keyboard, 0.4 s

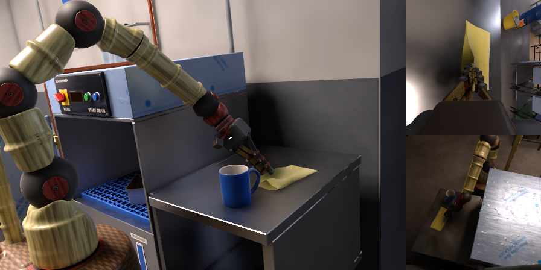R 155 365 980, 59 79 -17, 60 -57 -56, 1. Camera 1298, -3 23 97, 99 12 0

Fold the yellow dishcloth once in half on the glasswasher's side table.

> a5 r1 w5 z10
